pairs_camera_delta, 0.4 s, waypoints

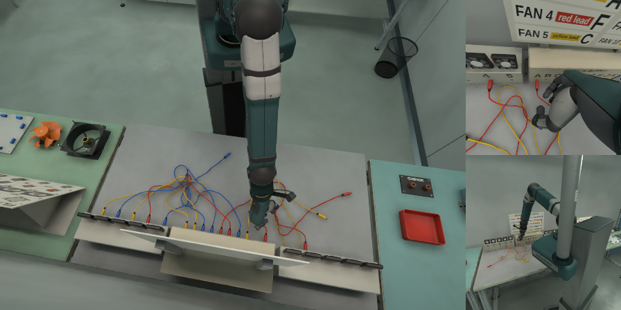R 127 207 811, 52 31 80, -59 81 7, 11, tips 17 28 107, 17 66 108, 6 43 74. Base. Camera 943, -1 -44 -90

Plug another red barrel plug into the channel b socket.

position x=+0 y=+1 z=-1 rotation rx=-4.0 ry=-29.7 rz=-27.8 grip=+1 thumb thumb_x=+0 thumb_y=+0 thumb_z=+0 index index_x=+0 index_y=+0 index_z=+0 middle middle_x=+0 middle_y=+0 middle_z=+0 | base forward=+0 left=+0 turn_left=+0.0
